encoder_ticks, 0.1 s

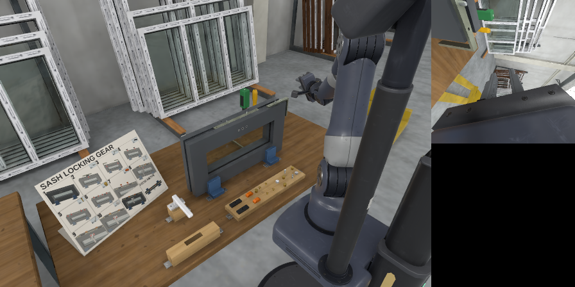R joints 45 19 112 -33 -32 -89, 481 -332 1114, 86 -46 -22, 37 26 89, 28. Torso joints 496. Base. Camera -236 648 1629, 67 -47 -57, -61 -79 -6
2561,2262,3322,1675,1687,1039,28,496,0,0,2048

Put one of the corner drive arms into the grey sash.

2538,2248,3304,1699,1764,1126,28,496,0,0,2048
